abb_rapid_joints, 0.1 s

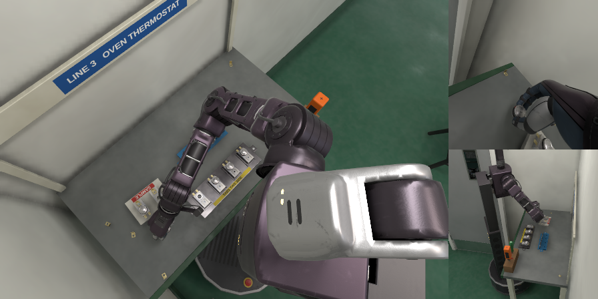R joints 34 32 -86 107 28 -43 14, 317 37 891, 1 0 -100, 35 94 1, 18, tips 13 24 104, 20 55 105, 6 55 105, -8 34 49, -18 33 44. Torso joints 854. Base. Camera 186 53 1824, 1 -32 -95, -97 -23 6
MoveAbsJ [34.2,32.1,-86.4,107.3,28.0,-43.2,13.7], vmax, fine, tool0;
g_MoveTo 18.1;
Set_thumb [12.8,24.1,104.2];
Set_index [20.4,54.6,105.2];
Set_middle [5.9,55.1,104.8];
Set_ring [-8.2,33.8,49.4];
Set_little [-17.9,33.5,44.5];
Set_torso [853.8];
Set_base [0.0,0.0,0.0];

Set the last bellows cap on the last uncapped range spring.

MoveAbsJ [33.6,43.4,-89.2,116.5,26.7,-40.0,13.8], vmax, fine, tool0;
g_MoveTo 3.2;
Set_thumb [15.2,47.0,95.6];
Set_index [18.2,41.9,101.1];
Set_middle [5.2,44.3,100.1];
Set_ring [-8.2,34.3,48.5];
Set_little [-17.9,34.4,43.7];
Set_base [0.1,0.0,0.0];
